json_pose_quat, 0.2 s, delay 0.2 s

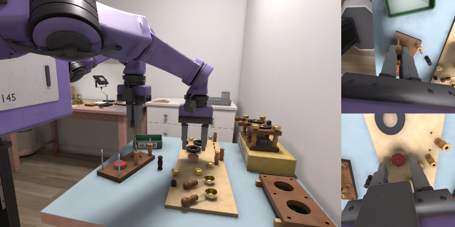R 545 106 59, 0 0 -100, 100 -3 0, 46. L 355 134 111, 0 0 -100, 98 -21 0, 12. Base. Camera 522 -430 263, -9 98 -20, 100 10 2
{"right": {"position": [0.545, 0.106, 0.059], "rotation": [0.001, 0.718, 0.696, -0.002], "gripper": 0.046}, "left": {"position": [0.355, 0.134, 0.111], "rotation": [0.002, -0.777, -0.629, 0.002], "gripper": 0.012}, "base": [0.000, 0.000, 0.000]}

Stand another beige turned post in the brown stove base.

{"right": {"position": [0.545, 0.106, 0.029], "rotation": [0.001, 0.718, 0.696, -0.001]}, "left": {"position": [0.355, 0.135, 0.051], "rotation": [0.001, -0.777, -0.629, 0.001], "gripper": 0.007}}
